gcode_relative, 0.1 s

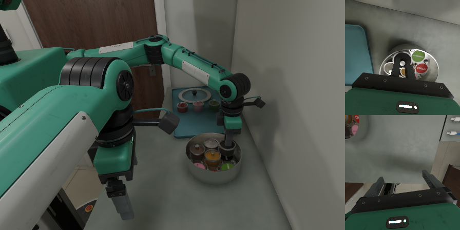R 376 -296 1077, 0 0 -100, 0 -100 0, 110. L 678 -55 930, 0 1 -100, -20 -98 -1, 15. Base. Camera 455 -540 1376, 6 84 -54, 99 -12 -8

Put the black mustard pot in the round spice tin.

T2 G91 G1 X0.2 Y-0.3 Z-4.7 A0.0 B0.0 C0.0 S0.5
